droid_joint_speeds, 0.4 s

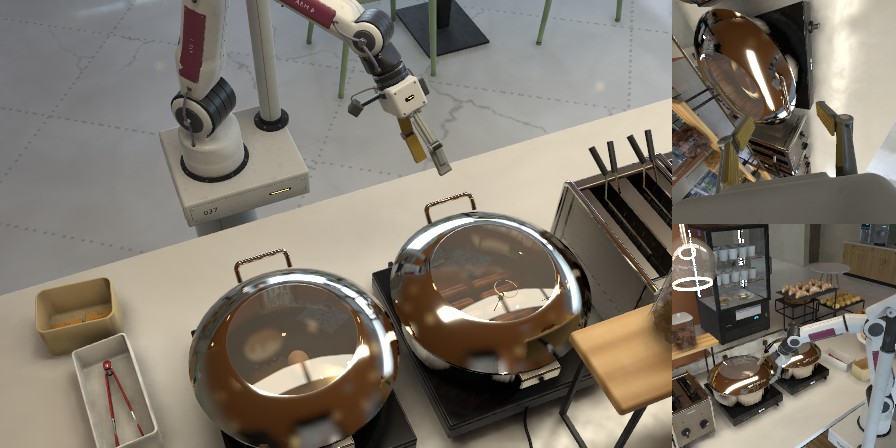R joints -44 6 103 -13 38 137, 450 360 309, 48 27 -83, -86 -1 -50, 105. Camera 1410 -172 1390, -62 21 -76, 35 94 -2

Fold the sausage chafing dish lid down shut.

[0.01, -0.01, 0.00, 0.02, 0.01, -0.02, 0.17]
